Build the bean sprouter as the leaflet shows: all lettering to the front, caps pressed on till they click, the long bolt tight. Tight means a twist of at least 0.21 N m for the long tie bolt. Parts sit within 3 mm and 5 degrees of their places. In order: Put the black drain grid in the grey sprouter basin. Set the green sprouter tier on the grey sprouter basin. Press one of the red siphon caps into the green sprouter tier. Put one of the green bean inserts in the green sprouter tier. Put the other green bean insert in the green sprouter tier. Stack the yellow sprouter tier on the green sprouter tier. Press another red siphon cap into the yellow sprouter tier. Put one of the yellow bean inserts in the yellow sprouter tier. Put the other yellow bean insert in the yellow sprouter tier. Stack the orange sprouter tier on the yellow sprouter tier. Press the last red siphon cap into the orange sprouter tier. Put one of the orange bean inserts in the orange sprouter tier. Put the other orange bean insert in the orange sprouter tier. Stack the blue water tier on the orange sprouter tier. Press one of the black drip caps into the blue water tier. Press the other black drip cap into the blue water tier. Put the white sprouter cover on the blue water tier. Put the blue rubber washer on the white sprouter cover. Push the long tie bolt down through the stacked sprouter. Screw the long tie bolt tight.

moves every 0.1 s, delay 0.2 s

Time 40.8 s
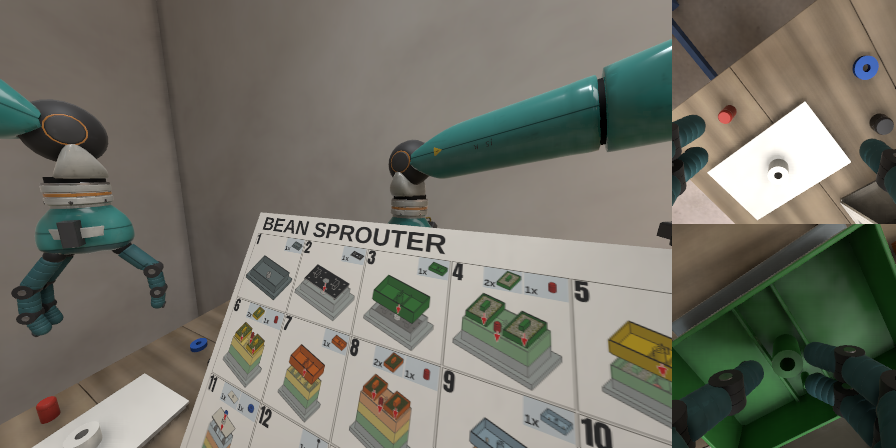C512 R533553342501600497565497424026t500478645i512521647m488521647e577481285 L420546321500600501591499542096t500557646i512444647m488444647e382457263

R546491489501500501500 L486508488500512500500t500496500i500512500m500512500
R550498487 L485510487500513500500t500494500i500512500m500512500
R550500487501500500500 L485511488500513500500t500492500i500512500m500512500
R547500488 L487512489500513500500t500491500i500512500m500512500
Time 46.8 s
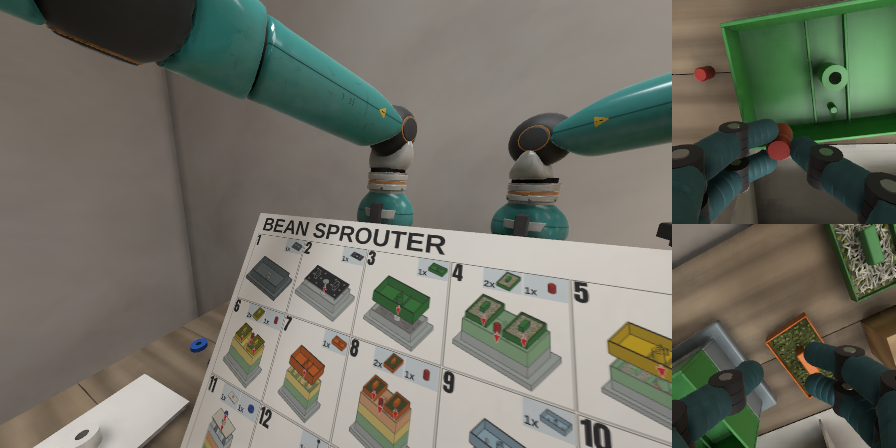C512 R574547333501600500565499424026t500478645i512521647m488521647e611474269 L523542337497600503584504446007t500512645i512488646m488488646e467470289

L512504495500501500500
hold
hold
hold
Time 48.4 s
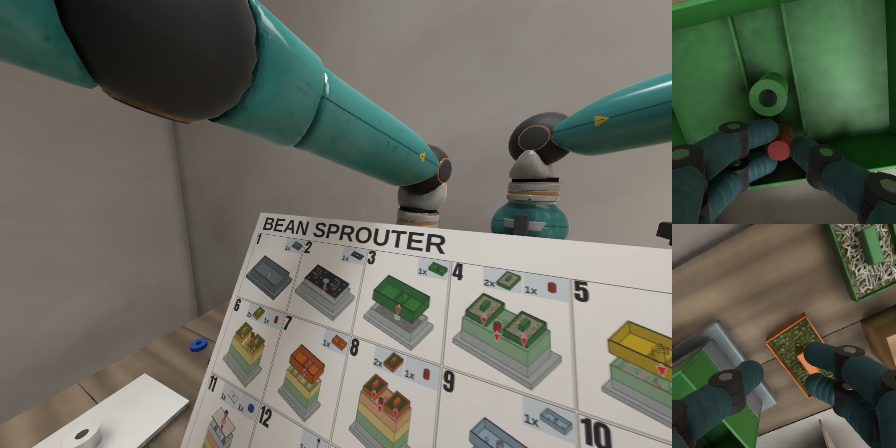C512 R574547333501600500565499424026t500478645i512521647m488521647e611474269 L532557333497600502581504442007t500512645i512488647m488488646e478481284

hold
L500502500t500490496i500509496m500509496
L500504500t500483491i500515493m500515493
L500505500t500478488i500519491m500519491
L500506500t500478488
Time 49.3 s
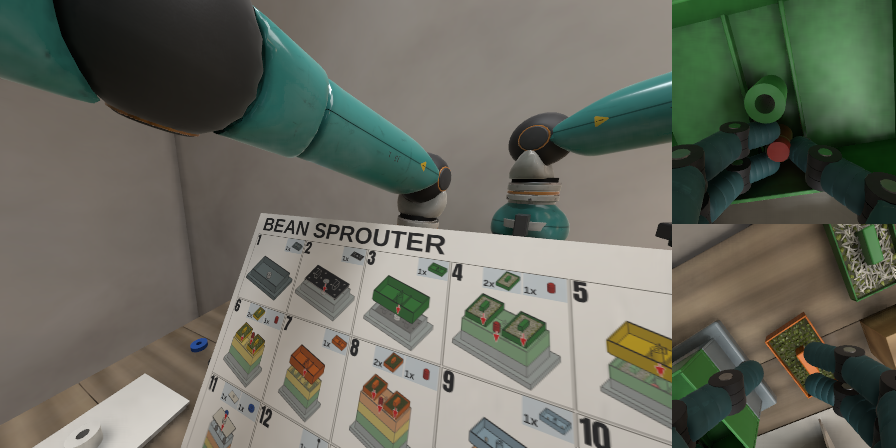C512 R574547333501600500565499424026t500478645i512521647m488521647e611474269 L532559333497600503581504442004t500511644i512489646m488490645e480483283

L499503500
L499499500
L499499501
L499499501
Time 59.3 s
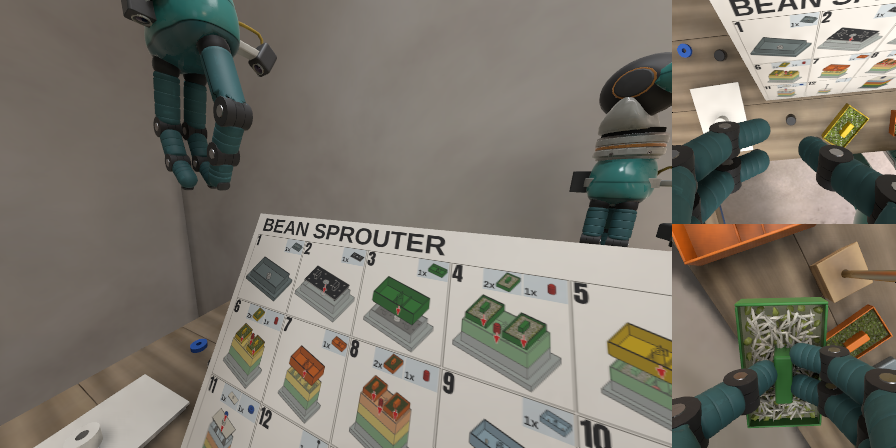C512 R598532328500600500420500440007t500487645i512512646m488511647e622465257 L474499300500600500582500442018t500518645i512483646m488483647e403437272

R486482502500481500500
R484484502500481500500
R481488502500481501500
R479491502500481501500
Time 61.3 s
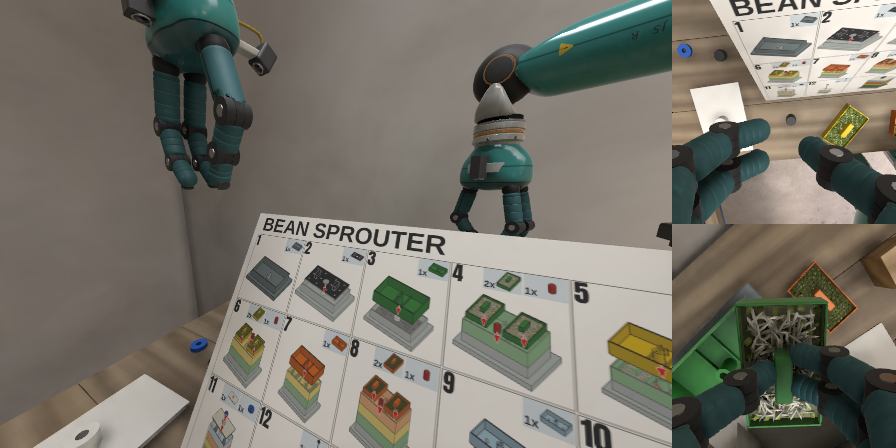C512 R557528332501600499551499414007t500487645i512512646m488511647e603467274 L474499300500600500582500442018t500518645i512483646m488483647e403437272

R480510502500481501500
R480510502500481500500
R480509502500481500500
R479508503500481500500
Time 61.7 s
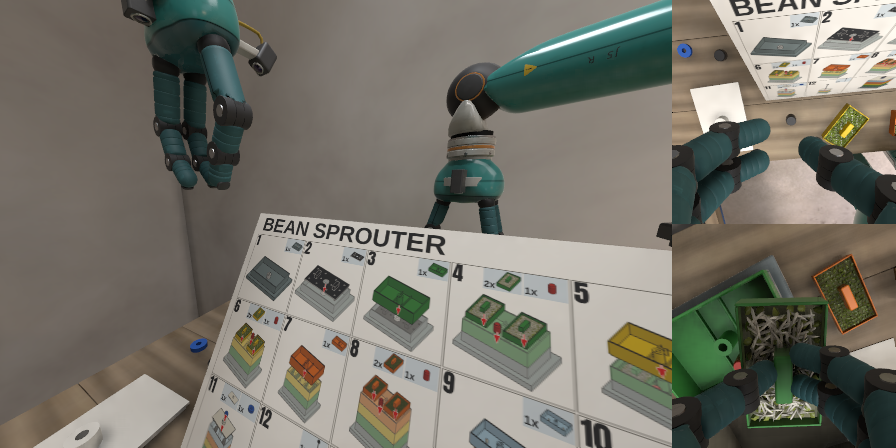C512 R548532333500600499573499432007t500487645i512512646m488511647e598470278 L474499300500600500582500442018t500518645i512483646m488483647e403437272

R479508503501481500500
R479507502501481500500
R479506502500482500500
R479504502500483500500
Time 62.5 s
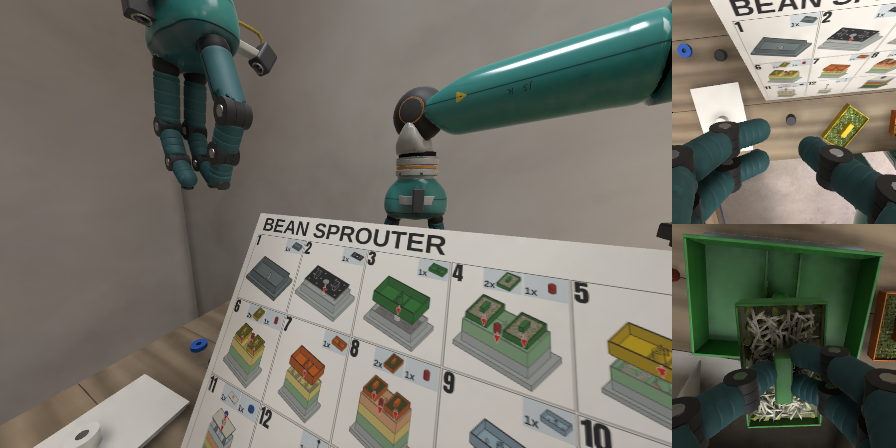C512 R531538335502600500598498479007t500487645i512512646m488511647e584474284 L474499300500600500582500442018t500518645i512483646m488483647e403437272

hold
hold
B502501495
B507504481
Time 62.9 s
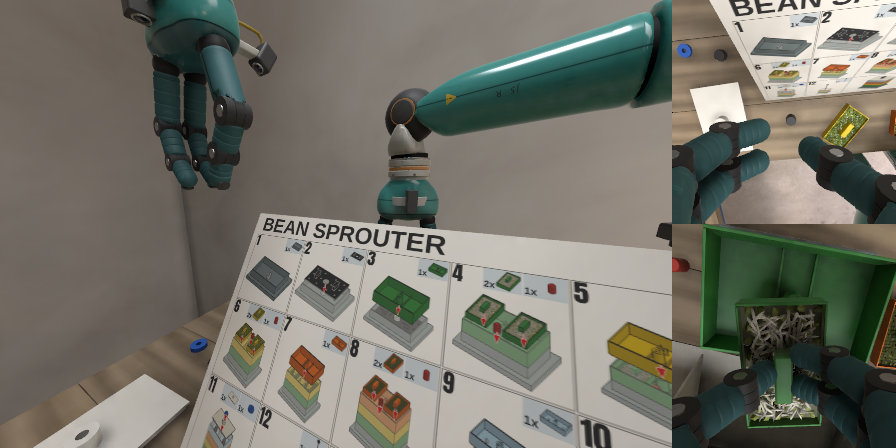C512 R529539335502600500599498484007t500487645i512512646m488511647e582474284 L474499300500600500582500442018t500518645i512483646m488483647e403437272

B515507462
B521509448
B523510444
B521509449
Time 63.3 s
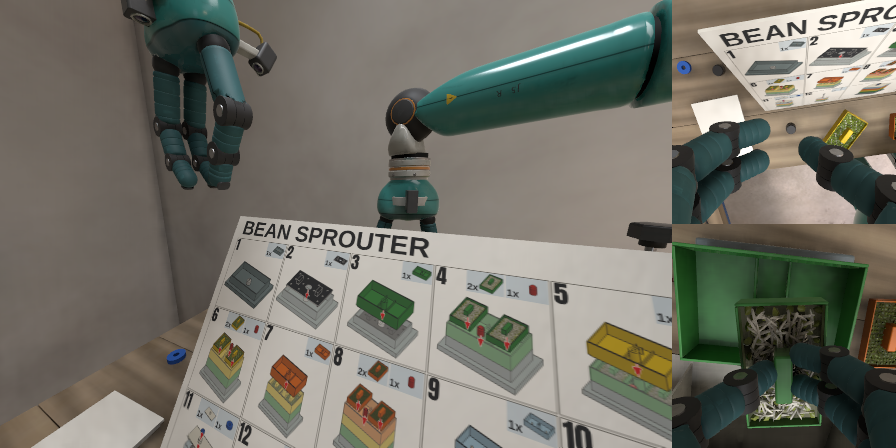C512 R529538335502600500599498484007t500487645i512512646m488511647e581474285 L474499300500600500582500442018t500518645i512483646m488483647e402437270

R500498499500499500500 B515506462
R500498498 B507503481
hold
hold
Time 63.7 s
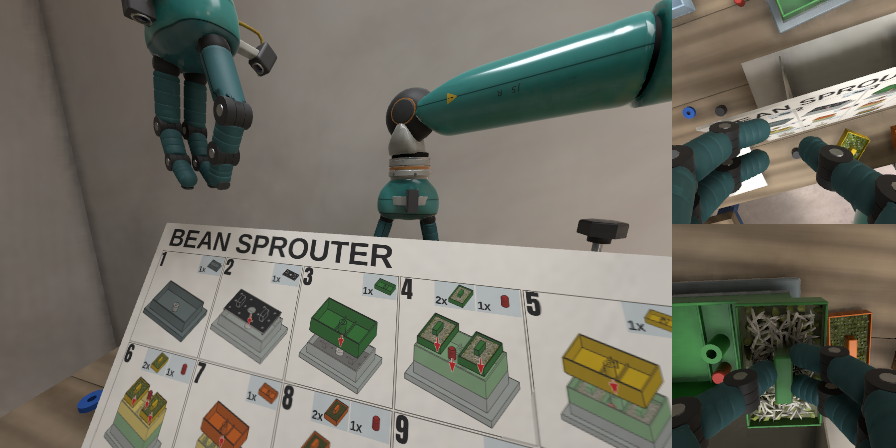C512 R529539335502600499599498485007t500487645i512512646m488511647e582474284 L474499300500600500582500442018t500518645i512483646m488483647e403437271

hold
hold
hold
hold
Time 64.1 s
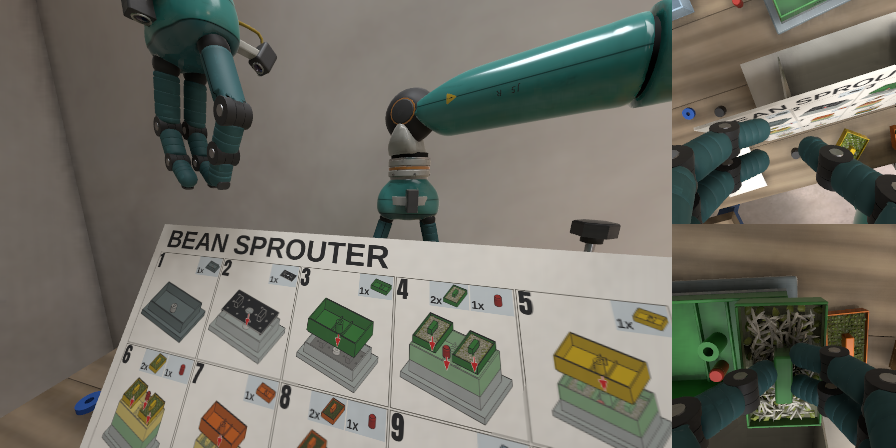C512 R529538335502600500599498485007t500487645i512512646m488511647e583474284 L474499300500600500582500442018t500518645i512483646m488483647e403437273

hold
R488499500
R474499501
R459499502
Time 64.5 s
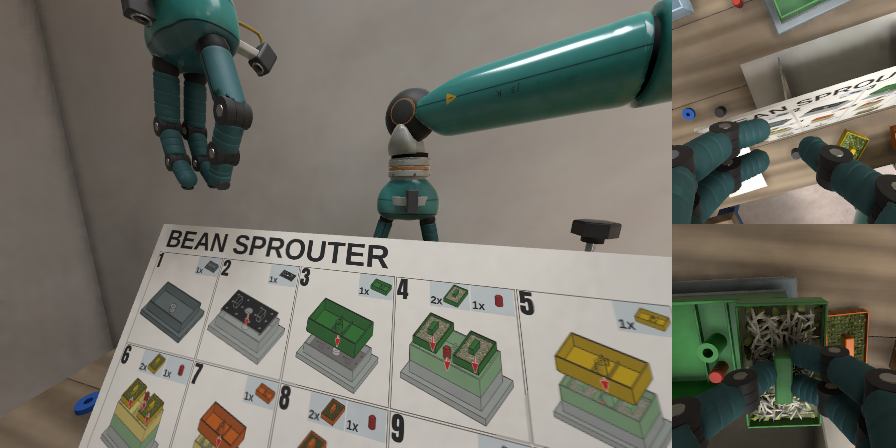C512 R529539335502600500599498485007t500487645i512512646m488511647e583474284 L473499300500600500582500442018t500518645i512483646m488483647e403437272

R450499503
R446502502
R450505502
R464510502
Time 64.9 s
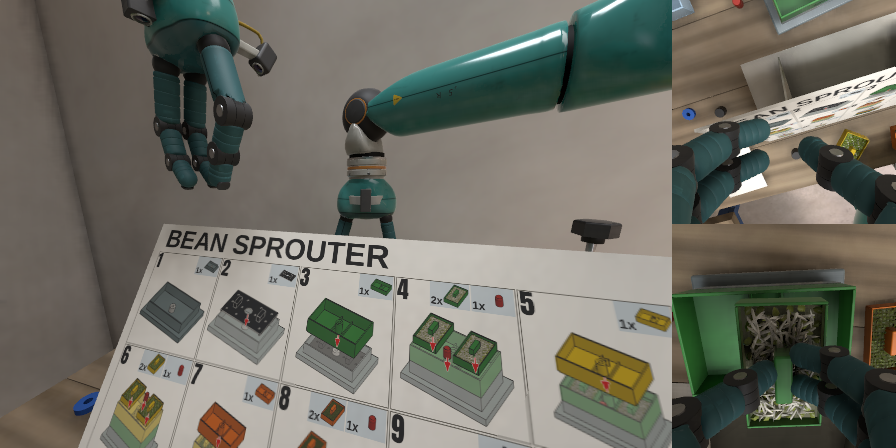C512 R510538336502600499599498485007t500487645i512512646m488511647e569475287 L474499300500600500582500442018t500518645i512483646m488483647e403437272

R478513501
R491510501501501501500
R497504500
hold
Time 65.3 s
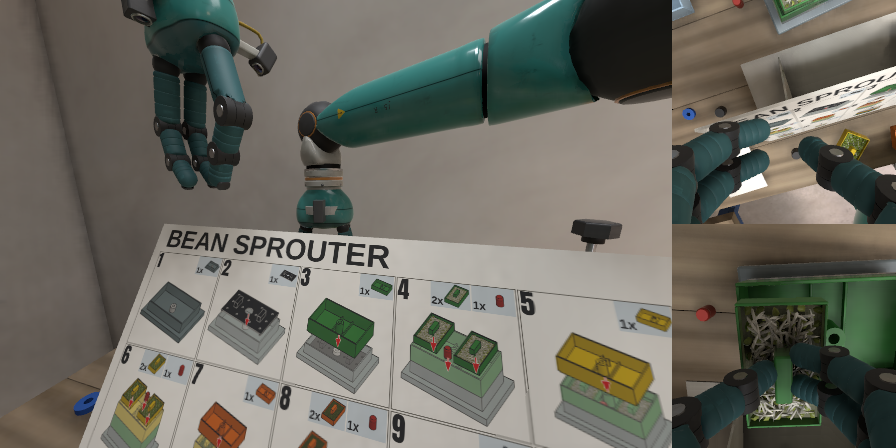C512 R496543336502600500599498485007t500487645i512512646m488511647e552477287 L474499300500600500582500442018t500518645i512483646m488483647e403437272

hold
R501502502500498499500
R502505504499497499500
R501507503499498499500
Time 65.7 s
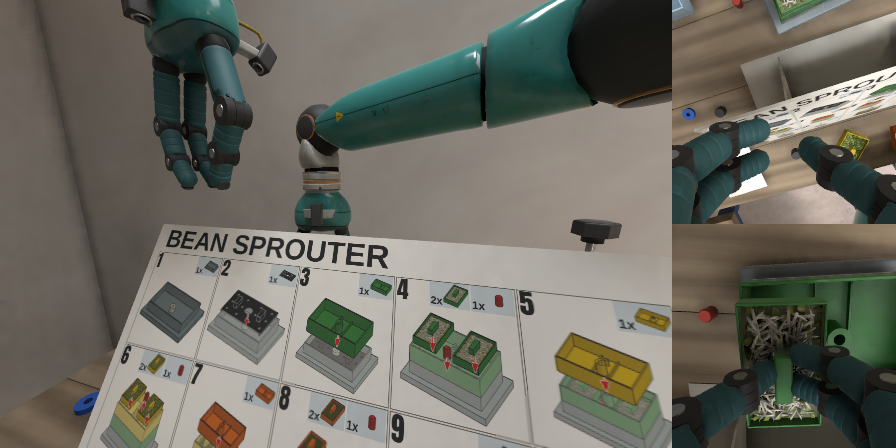C512 R496543336501600500599499484007t500487645i512512646m488511647e551478287 L474499300500600500582500442018t500518645i512483646m488483647e403437272

R501510502500499499500
R500516501
R500521500
R500520500
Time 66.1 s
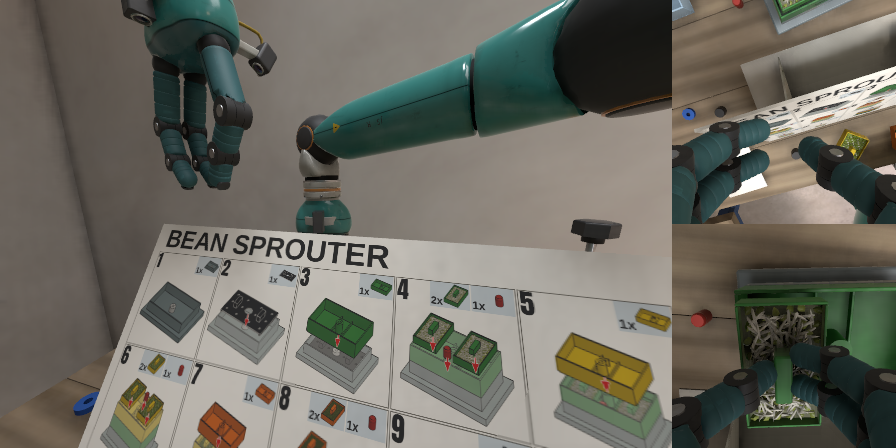C512 R497547338503600500599497487007t500487645i512512646m488511647e549479286 L473499300500600500582500442018t500518645i512483646m488483647e403437272

R500516500
R500513500
R500511500
R500506500
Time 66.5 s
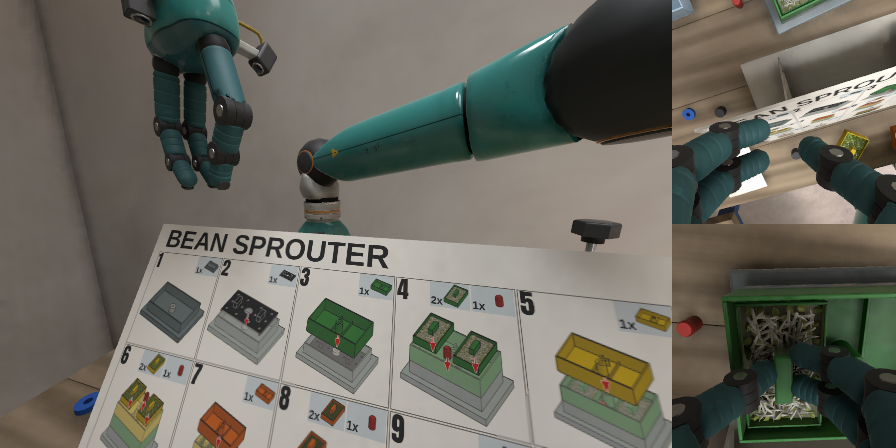C512 R497555338503600500599497487007t500487645i512512646m488511647e548484286 L473499300500600500582500442018t500518645i512483646m488483647e403437272

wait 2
Rt500506498i500495498m500494498
Rt500501500i500499500m500499500
Rt500499500i500502500m500502500
Rt500498500i500503500m500503500
hold
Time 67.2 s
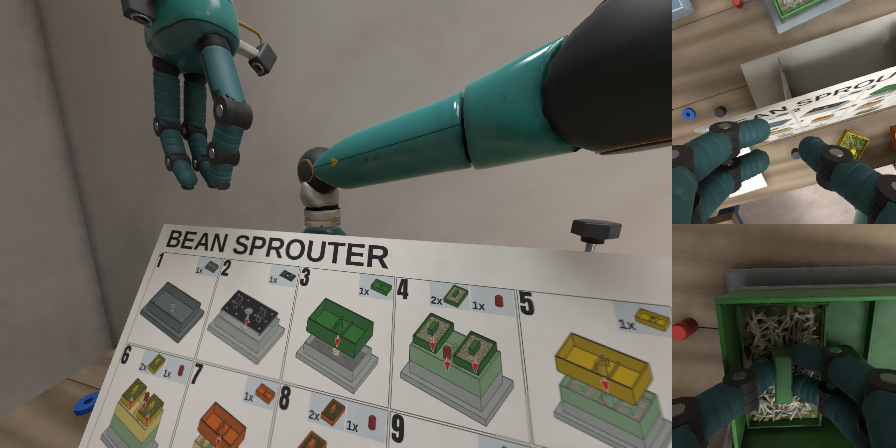C512 R497557338503600500599497487009t500486645i512513647m488512647e547485286 L473499300500600500582500442018t500518645i512483646m488483647e403437272

Ri500501500
Rt500499500
Rt500498500 L500500500
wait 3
R500489500 L507501493500504500500t500506500i500494500m500493500
R501477500 L515503486500508500500
R507467497m500501500 L524507479500511500500t500505500
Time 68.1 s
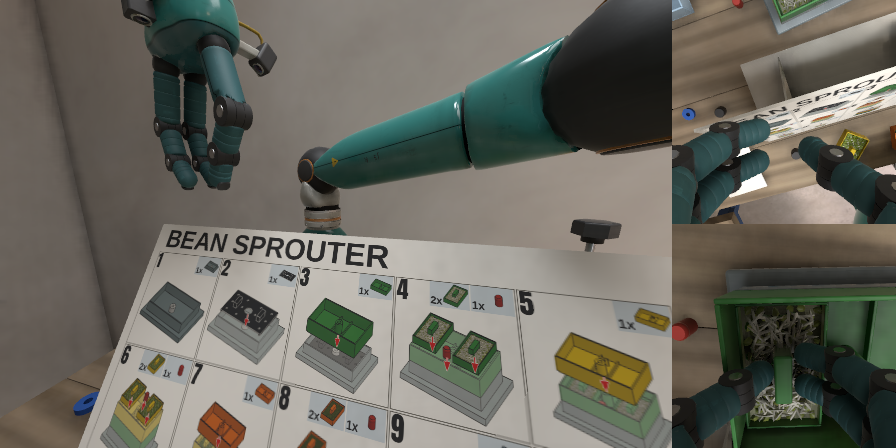C512 R497557338503600500599497487013t500484645i512515646m488514647e547485286 L474499300500600500581500442018t500518645i512483646m488483647e403437272

R514463493 L530513474500514500500m500498500
R520458490i500501500 L532518471500516500500
R524456487499500501500 L532520471500517500500i500499500
R528456486 L532521470499517500500e531503514
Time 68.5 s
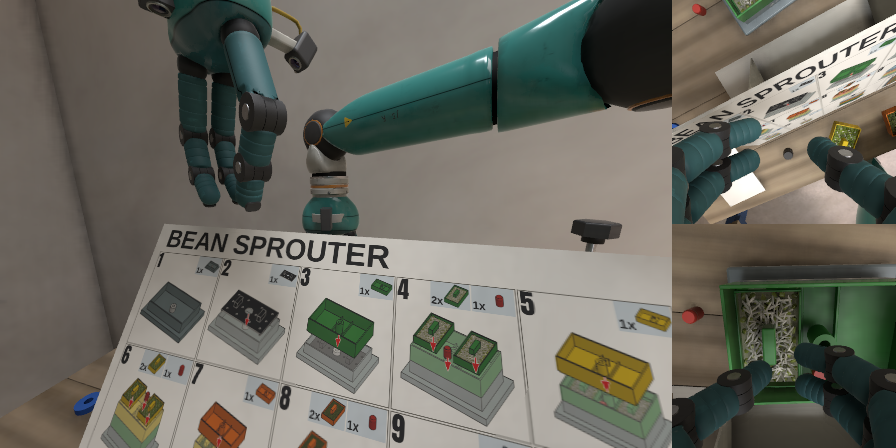C512 R501542336503600500599497487014t500484645i512515646m488515647e554478287 L484504290500600500569500428030t500524645i512477646m488477647e409437276

R529456485 L532521471499517500500e534503513
R530457485500500500500 L531518472500516500500e535504511
R530458484500500501500 L529513473500515499500e532505509
R531461483 L524508478500512499500e527502506
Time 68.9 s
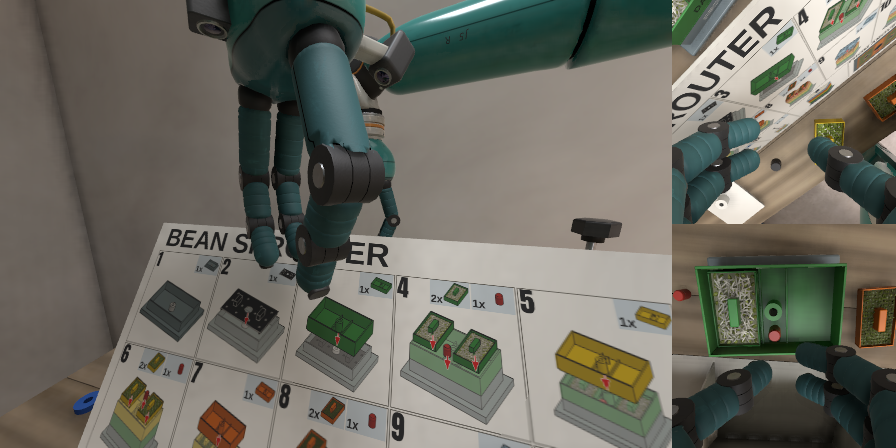C512 R512523330502600500599498487015t500484645i512516646m488515647e570468287 L498512278499600499549500413031t500524645i512477646m488477647e423438282

R533464483 L516505485499508500500
R534465483 L509501493500504500500
R533470483
R528481485
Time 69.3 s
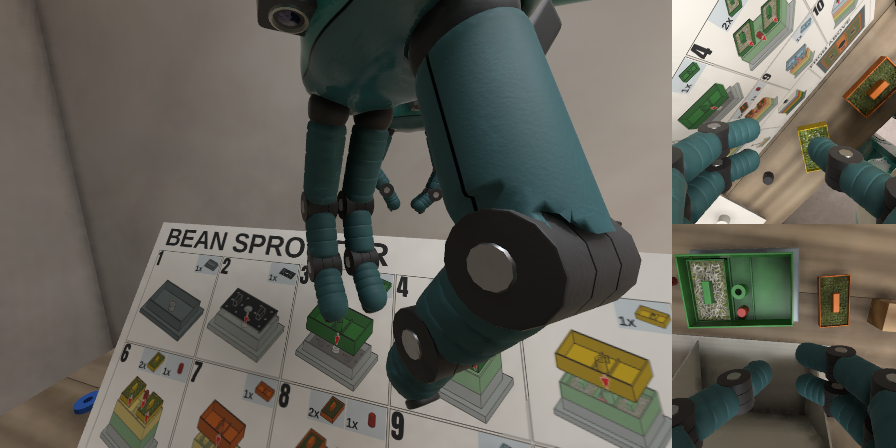C512 R526506323501600500599499487015t500484645i512516646m488515647e586459282 L507515269499600499535500406031t500524645i512476646m488477647e435439285

R522491489 L499500500
R512497494
R503499498500500501500
hold
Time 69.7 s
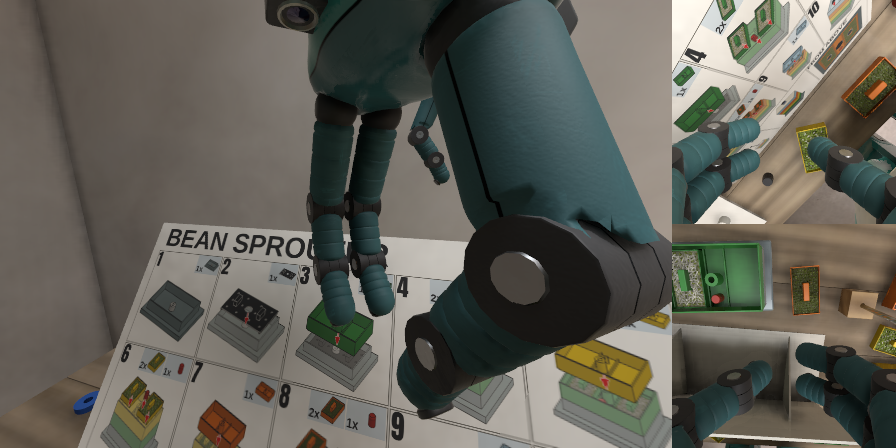C512 R537499317501600500599499487015t500484645i512516646m488515647e597455276 L507516269499600500535500406031t500524645i512476646m488477647e436439285

hold
hold
B497500493
B492499482
B486499468
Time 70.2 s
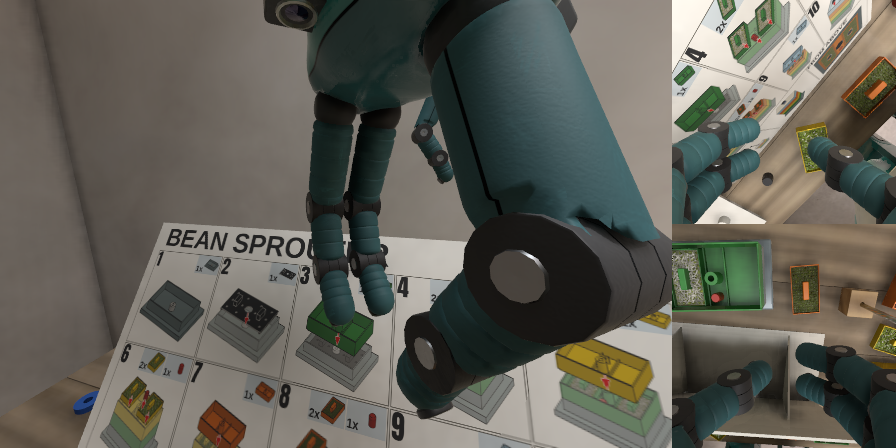C512 R537499317500600500599500487015t500484645i512516646m488515647e599455275 L507515269499600500535500406031t500524645i512476646m488477647e436439285

B481499456
B477499445
B474498436
R500500500 B471499429
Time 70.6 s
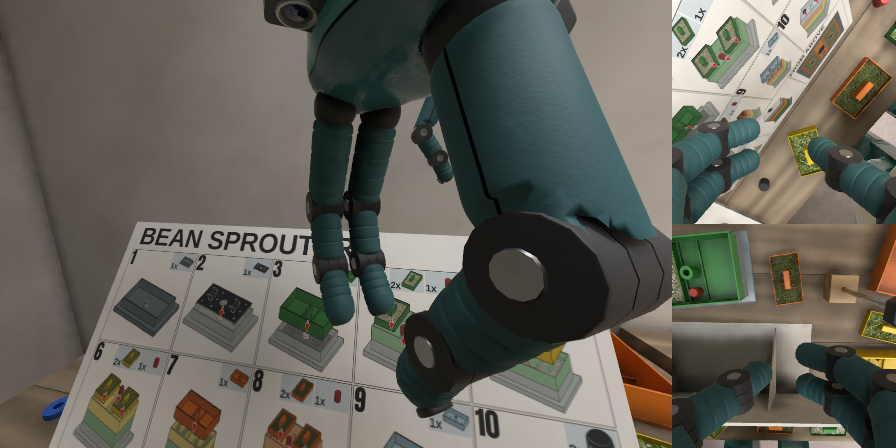C512 R537499317500600500599500487015t500484645i512516646m488515647e598454275 L507515269499600500535500406031t500524645i512476646m488477647e436439285

B469499425
B468499424
B468499425
B470499429
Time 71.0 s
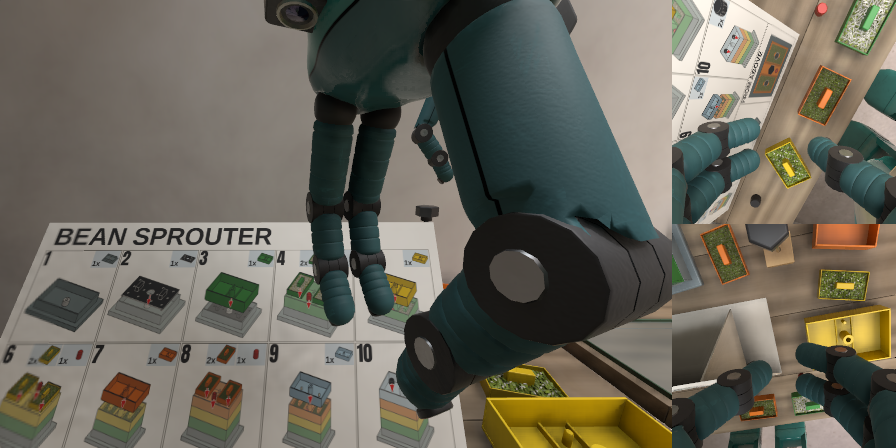C512 R537499317500600500599500487015t500484645i512516646m488515647e598455275 L507515269499600499535500406031t500524645i512476646m488477647e436439285

B473499434
B476499442
B480499452
B485499464
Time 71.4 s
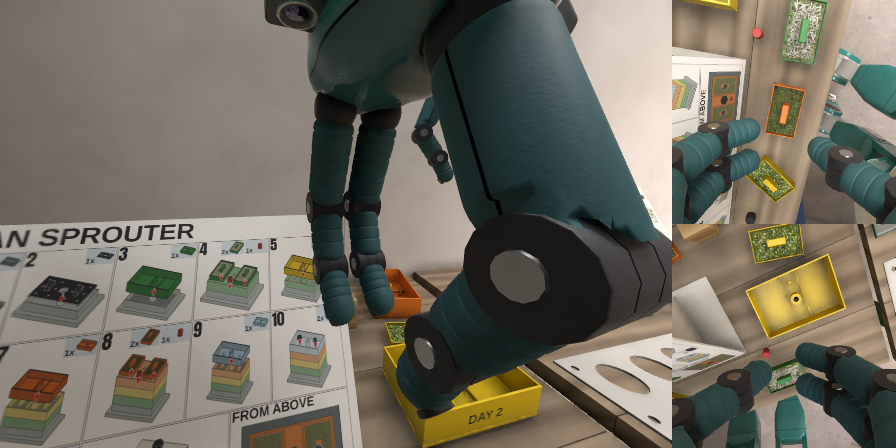C512 R537499317499600500599501487015t500484645i512516646m488515647e598455275 L507515269499600500535500406031t500524645i512476646m488477647e436439285

B491499476
hold
hold
hold
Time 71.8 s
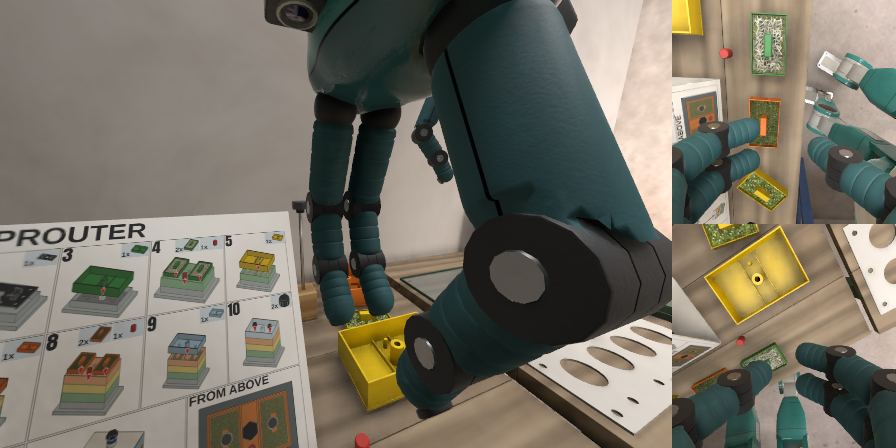C512 R537499317499600500599501487015t500484645i512516646m488515647e599455276 L507515269499600500535500406031t500524645i512476646m488477647e436439285

hold
hold
hold
hold
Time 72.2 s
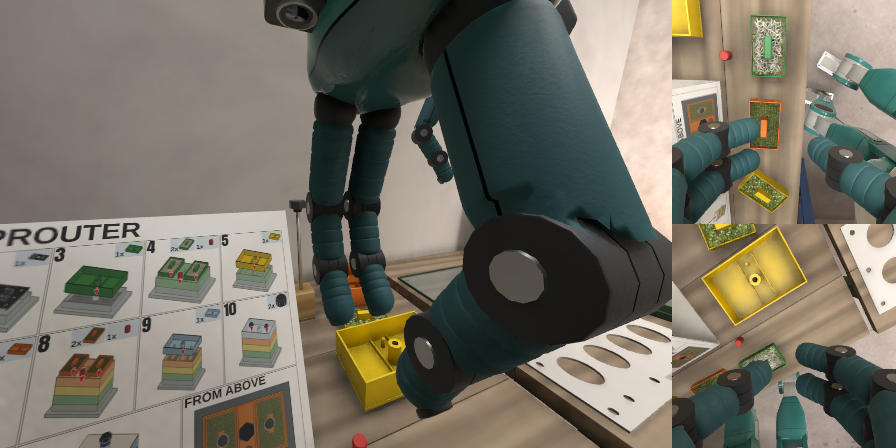C512 R537499317500600500599500487015t500484645i512516646m488515647e599455275 L507515269499600500535500406031t500524645i512476646m488477647e436439285

hold
L505509506
L511519512
L514533515
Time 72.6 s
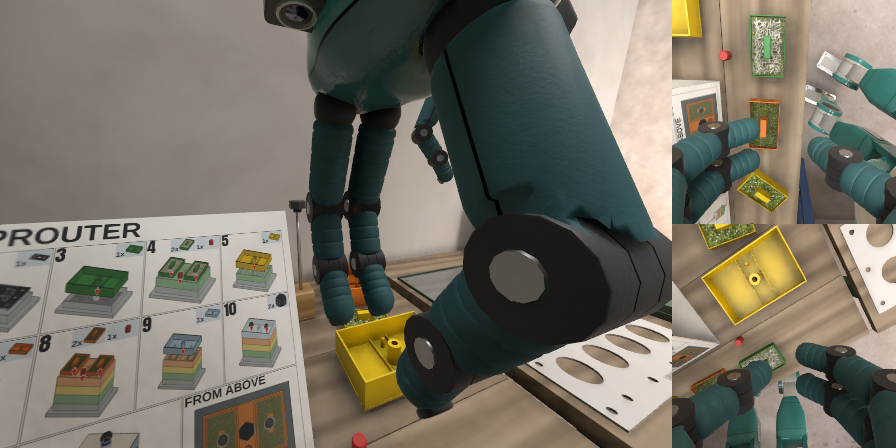C512 R537499317500600500599500487015t500484645i512516646m488515647e598455275 L507515269499600500535500406031t500524645i512476646m488477647e436439285

L514544516
L514551515
L513552514e518531508
L511551513e517530506
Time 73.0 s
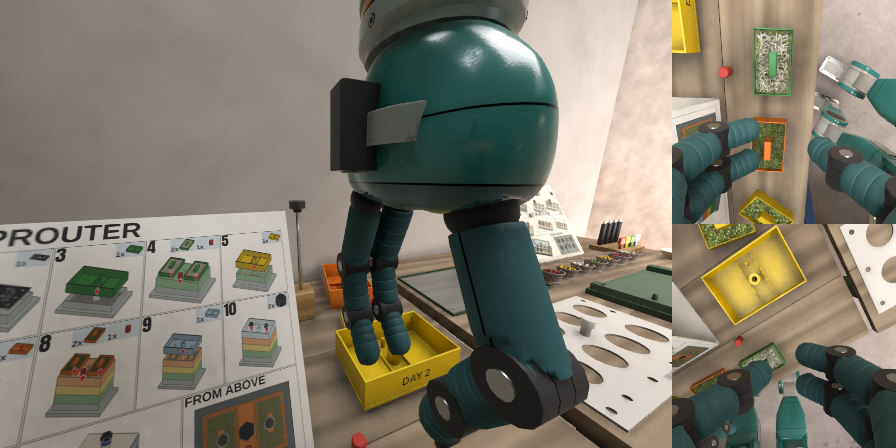C512 R537499317500600500599500487015t500484645i512516646m488515647e598455275 L512529275499600499535500406031t500524645i512476646m488477647e442448289

L510548511e514530504
L507539508
L504527505
L502514502
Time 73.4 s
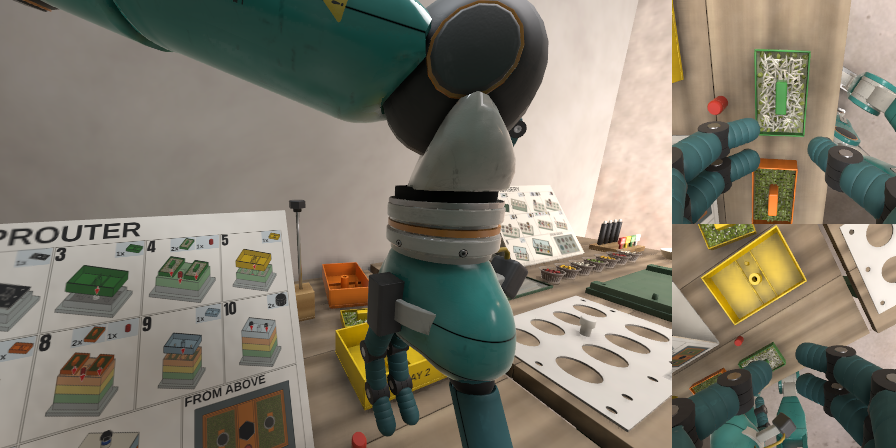C512 R537499317500600500599500487015t500484645i512516646m488515647e598454275 L517548280499600499535500406031t500524645i512476646m488477647e449462292

hold
hold
hold
L500506500500500499500
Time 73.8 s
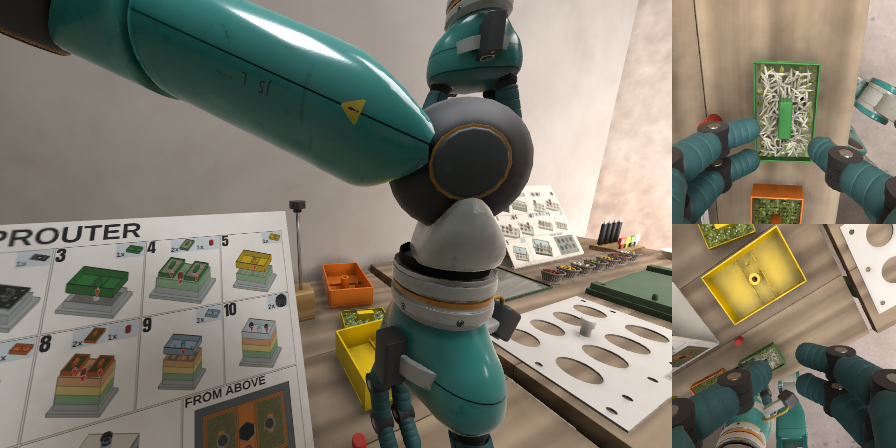C512 R537499317500600500599500487015t500484645i512516646m488515647e598455275 L518558282499600500535500406031t500524645i512476646m488477647e451467292

L500511499
L500514499
L500514500t500496500i500504500m500504500
L500515500m500505500
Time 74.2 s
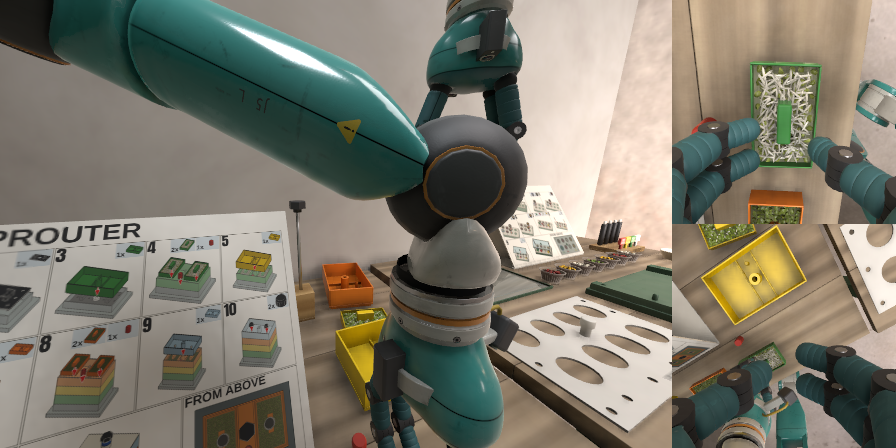C512 R537499317500600500599500487015t500484645i512516646m488515647e599455275 L519561282500600500534500406031t500524645i512476646m488477647e451469292

L500516500t500495500i500504500m500505500
L500515500t500496500i500504500m500505500
L500511500t500496500i500504500m500505500
L501506500t500496500i500504500m500505500
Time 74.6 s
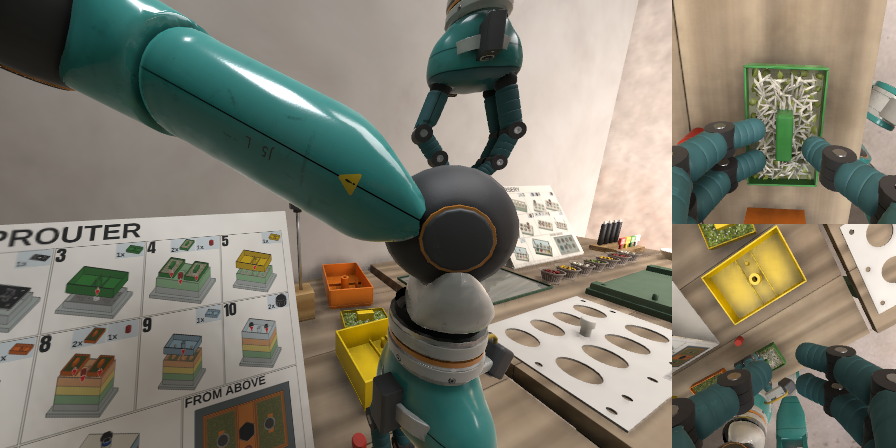C512 R537499317500600500599500487015t500484645i512516646m488515647e598455275 L518568282500600500535500406022t500520645i512480646m488481647e452473292

Lt500496500i500504500m500505500
Lt500496500i500504500m500505500
Lt500496500i500504500m500505500
Lt500501500i500504500m500501499
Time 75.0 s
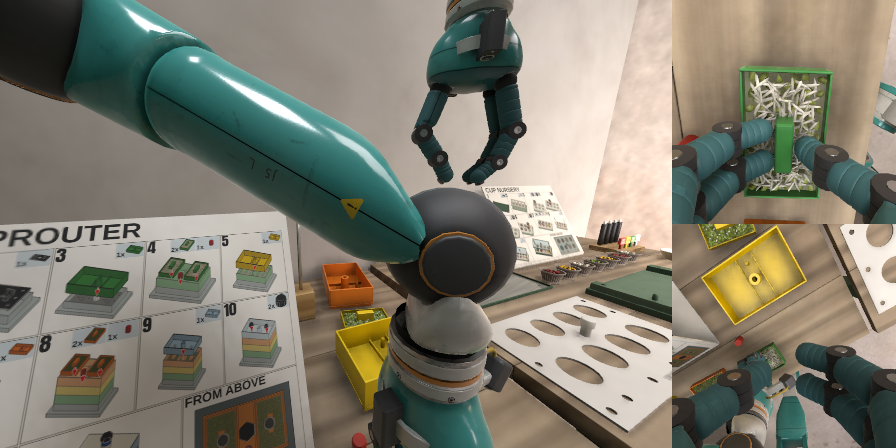C512 R537499317500600500599500487015t500484645i512516646m488515647e598455275 L519570282500600500535500406012t500515645i512485646m488487647e453475292

Lt500501500i500505500m500500499
Lt500496498i500502499m500504498
Lt500489496i500504498m500508498
Lt500485494i500507496m500511496
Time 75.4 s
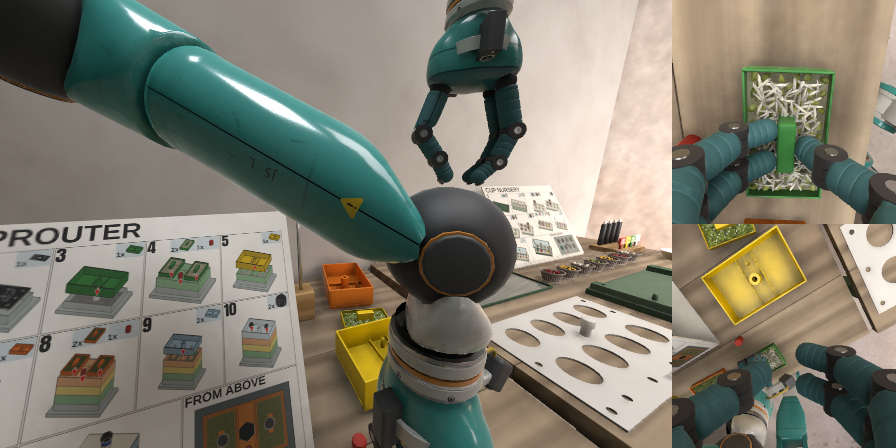C512 R537499317500600500599500487015t500484645i512516646m488515647e598455275 L519570282500600500534500406010t500516646i512488647m488488646e453475292

Lt500485494i500509496m500511496
hold
Lt500487494m500512495
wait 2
L499486501500497500500
L498470501500493500500
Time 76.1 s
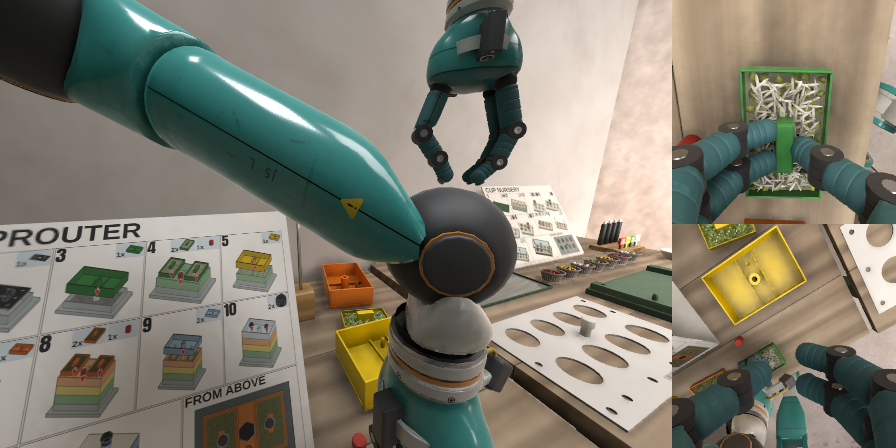C512 R537499317500600500599500487015t500484645i512516646m488515647e598455275 L519570282500600500535500406007t500513645i512488646m488489646e453475292

L497458503500490500500
L495452503500488500500e488466499
L492448506500487500500e485463497
L490447508500486500500
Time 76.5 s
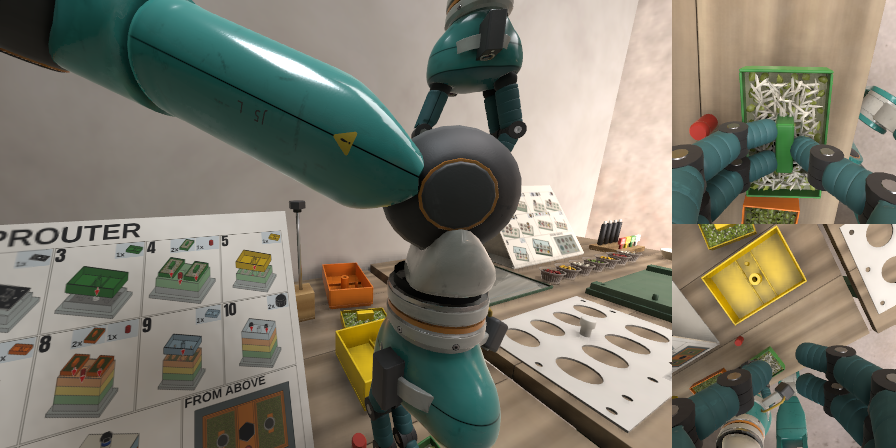C512 R537499317500600500599500487015t500484645i512516646m488515647e598455275 L518559282500600500543500410007t500513645i512488646m488489646e450469292

L487448510500486500500
L484449511500486500500
L481451514499486501500
L478453517499486501500
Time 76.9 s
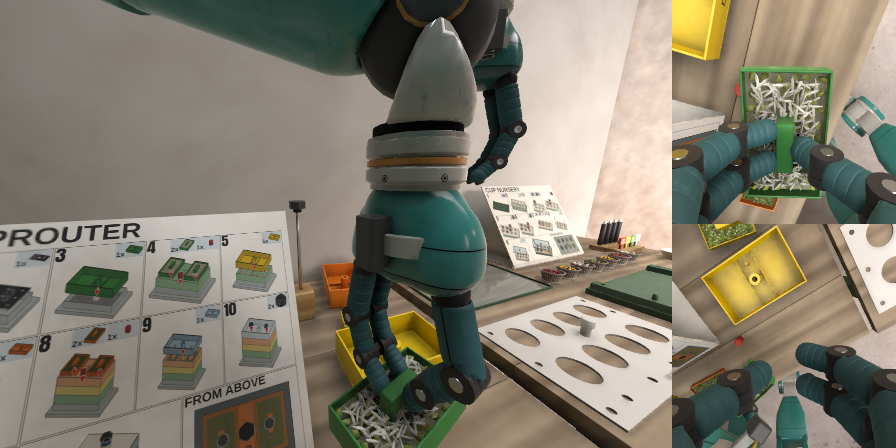C512 R537499317500600500599500487015t500484645i512516646m488515647e598455275 L514537286501600501560500420007t500513645i512488646m488489646e442453290

L475456520500486500500e472476488
L471458522500486500500e472479487
L468463525500486501500e472484487
L466467527500486501500e472488487
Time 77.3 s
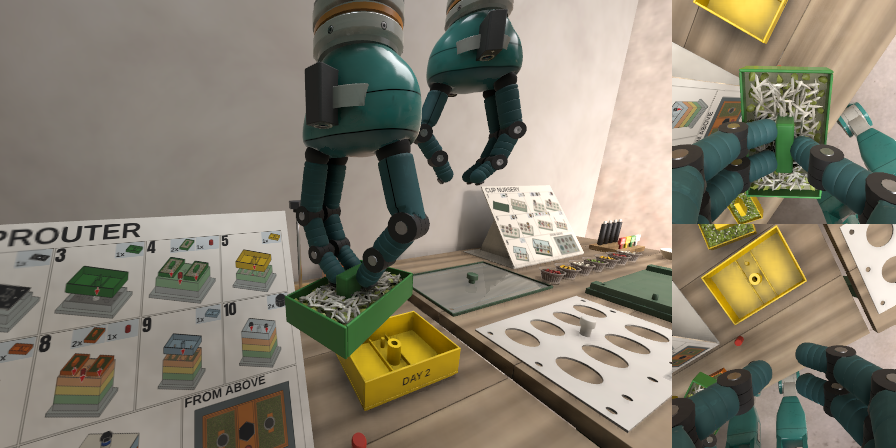C512 R537499317500600500599500487015t500484645i512516646m488515647e598455275 L505516293501600500575500434007t500513645i512488646m488489646e430442286

L463471529500486500500e472491487
L461475530500486500500
L459480531500486501500
L458485532500486501500
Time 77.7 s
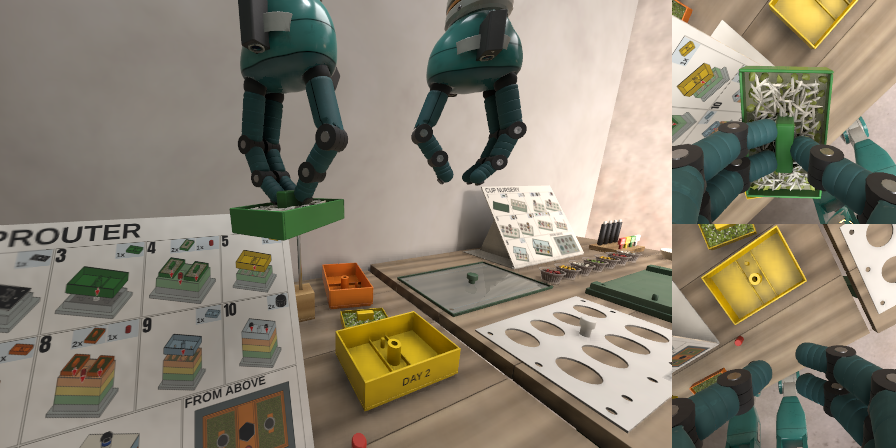C512 R537499317500600500599500487015t500484645i512516646m488515647e598455275 L490501304501600500588500452007t500513645i512488646m488489646e418437280

L458490533500486500500
L457494533500486500500
L457498533500486501500e488503495
L457503534500486501500e491505497
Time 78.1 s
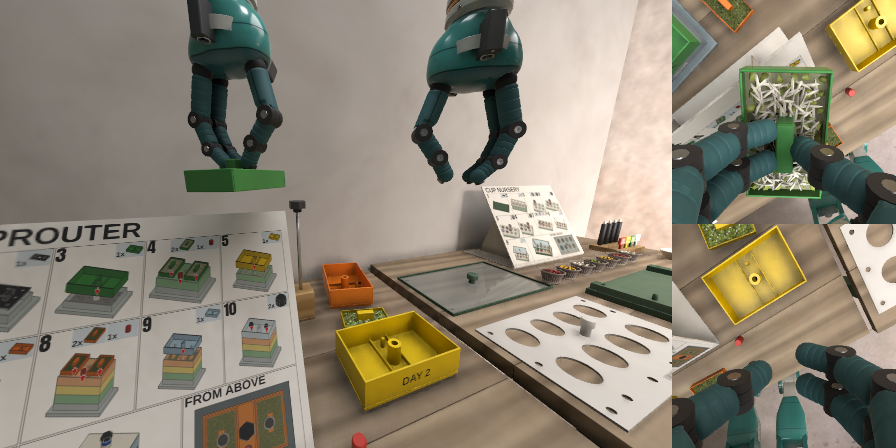C512 R537499317500600500599500487015t500484645i512516646m488515647e598455275 L472494318501600500596499471007t500513645i512488646m488489646e409437276

L458509533501486501500e492509500
L458515532501486501500e494511502
L460523531500486500500
L463527529501486500500
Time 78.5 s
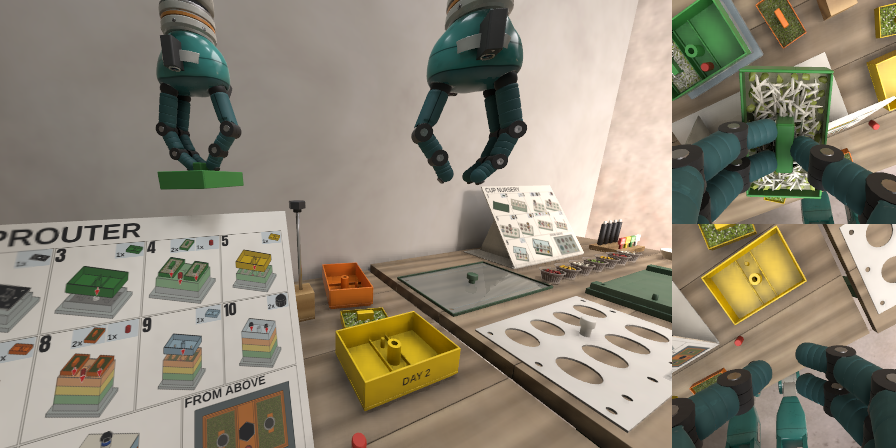C512 R537499317500600500599500487015t500484645i512516646m488515647e598454275 L454495332500600500600500492007t500513645i512488646m488489646e404440275

L467535526501486501500
L471539523500486501500
L476544519500486500500
L480548515501486500500
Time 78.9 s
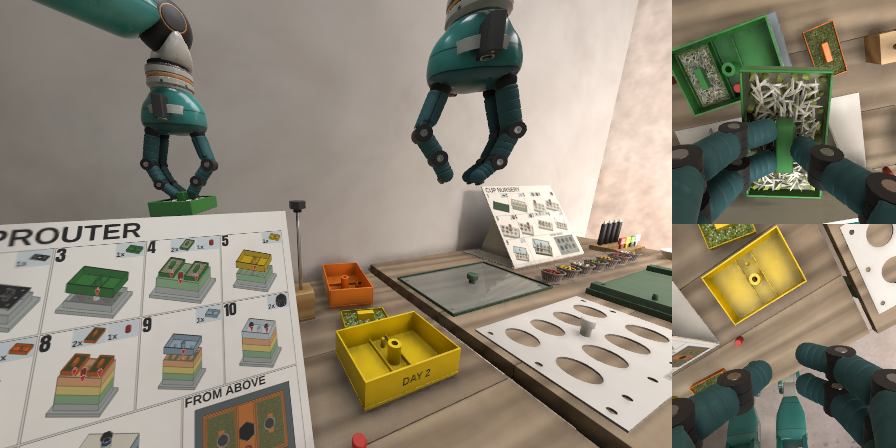C512 R537499317500600500599500487015t500484645i512516646m488515647e599455275 L438507345500600501599500513007t500513645i512488646m488489646e403448278

L485550511501486500500
L490550508500487500500
L494544506500489501500
L496534503501491501500
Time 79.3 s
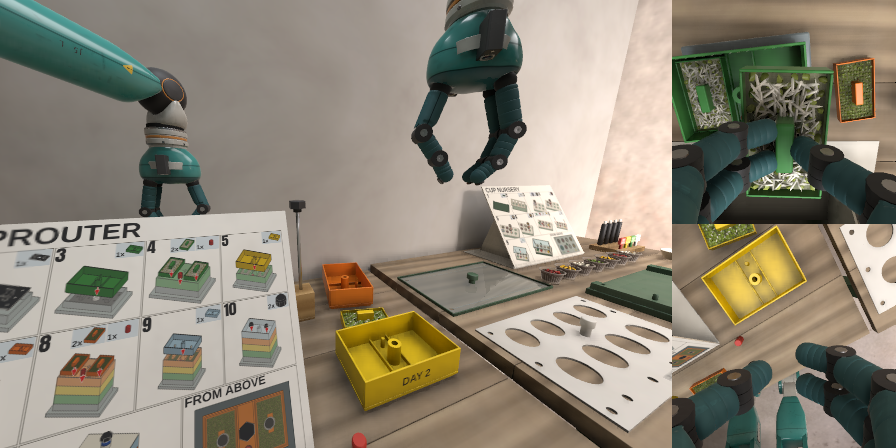C512 R537499317500600500599500487015t500484645i512516646m488515647e599455275 L429527352500600500594500533007t500513645i512488646m488489646e404459281

L498518501501495500500
L500506500
hold
hold
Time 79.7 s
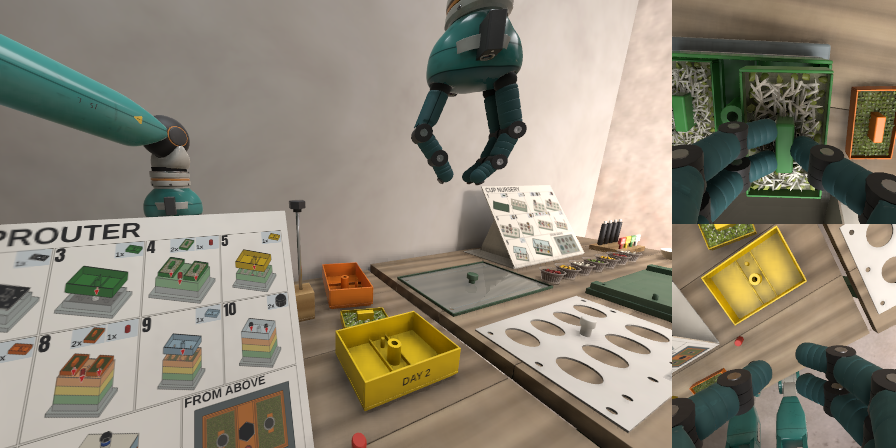C512 R537499317500600500599500487015t500484645i512516646m488515647e598455275 L427542354499600500589500545007t500513645i512488646m488489646e405467283

L501503500500502501500t500488495m500513494
L501505500499503501500
L501508500e505502503
L500510500500501500500
